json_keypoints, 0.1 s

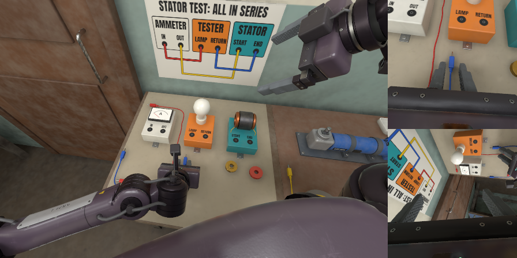R 357 -285 386, 62 28 -73, -70 61 -36, 110. L 371 -89 50, 63 -32 -71, -46 -89 0, 24. Base. Head -21 54. Camera 121 -28 597, 55 -21 -81, -36 -93 0
{"right": {"points": [282.4, -319.1, 473.6, 402.6, -325.0, 409.3, 311.1, -245.7, 362.2]}, "left": {"points": [295.9, -50.6, 135.3, 360.8, -108.8, 49.9, 381.2, -69.5, 50.1]}, "base": [0.0, 0.0, 0.000], "head": [-0.369, 0.943]}

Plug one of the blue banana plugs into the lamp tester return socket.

{"right": {"points": [282.5, -319.3, 473.5, 402.8, -325.3, 409.3, 311.3, -246.0, 362.0]}, "left": {"points": [305.0, -54.2, 124.5, 369.7, -112.6, 39.1, 390.1, -73.4, 39.1]}}
